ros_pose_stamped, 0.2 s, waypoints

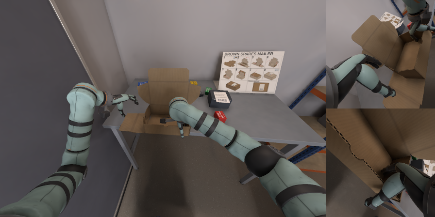R 541 23 26, -24 -22 -94, 97 1 -25, 81, tips 14 -6 102, 18 89 104, 4 90 105. L 526 290 148, 22 -11 -97, -87 43 -24, 74, tips 13 4 104, 18 -83 105, 4 -83 105. Base. Head 14 31. Camera 180 23 497, 72 21 -66, 24 -97 -4
right_pose: {position: {x: 0.5409, y: 0.0228, z: 0.0261}, orientation: {x: -0.684, y: -0.710, z: 0.167, w: 0.010}}
right_gripper: {position: 0.0806}
right_thumb: {thumb_x: 0.0141, thumb_y: -0.0064, thumb_z: 0.1022}
right_index: {index_x: 0.0176, index_y: 0.0895, index_z: 0.1040}
right_middle: {middle_x: 0.0036, middle_y: 0.0895, middle_z: 0.1054}
left_pose: {position: {x: 0.5256, y: 0.2901, z: 0.1480}, orientation: {x: -0.523, y: 0.844, z: -0.104, w: 0.064}}
left_gripper: {position: 0.0738}
left_thumb: {thumb_x: 0.0129, thumb_y: 0.0036, thumb_z: 0.1042}
left_index: {index_x: 0.0180, index_y: -0.0829, index_z: 0.1052}
left_middle: {middle_x: 0.0035, middle_y: -0.0826, middle_z: 0.1053}
base: {forward: 0.0000, left: 0.0000, turn_left: 0.000}
head: {pan: 0.243, tilt: 0.539}

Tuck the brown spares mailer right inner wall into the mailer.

right_pose: {position: {x: 0.5412, y: 0.0220, z: 0.0218}, orientation: {x: -0.684, y: -0.709, z: 0.171, w: 0.011}}
right_thumb: {thumb_x: 0.0150, thumb_y: -0.0063, thumb_z: 0.1022}
right_index: {index_x: 0.0177, index_y: 0.0873, index_z: 0.1047}
right_middle: {middle_x: 0.0034, middle_y: 0.0894, middle_z: 0.1056}
left_pose: {position: {x: 0.5288, y: 0.2864, z: 0.1471}, orientation: {x: -0.516, y: 0.848, z: -0.105, w: 0.063}}
left_gripper: {position: 0.0682}
left_thumb: {thumb_x: 0.0129, thumb_y: -0.0014, thumb_z: 0.1042}
left_index: {index_x: 0.0180, index_y: -0.0789, index_z: 0.1052}
left_middle: {middle_x: 0.0035, middle_y: -0.0786, middle_z: 0.1053}
base: {forward: -0.0001, left: 0.0000, turn_left: 0.000}
